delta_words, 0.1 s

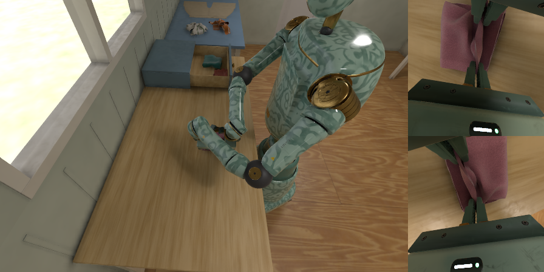R 123 772 591, -7 93 36, 6 -35 93, 5. L 31 776 591, 19 92 33, -8 35 -93, 6. Base. Camera 813, 1 77 63, 100 -2 0

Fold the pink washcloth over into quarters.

R down 2 away 1 tipaway 0 close 5 L left 1 near 1 tipaway 0 close 2 B500500500
